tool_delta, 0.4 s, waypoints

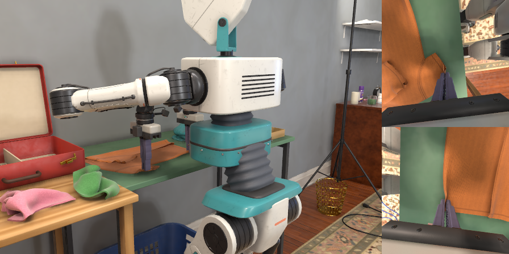R -3 404 1444, 1 100 0, -68 1 74, 5. L -165 396 1181, 0 100 0, 68 0 -73, 3. Base. Camera 421, 0 20 98, 100 0 0

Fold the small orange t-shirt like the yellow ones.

R500506484499500499501 L499486460500501501503 B500500500
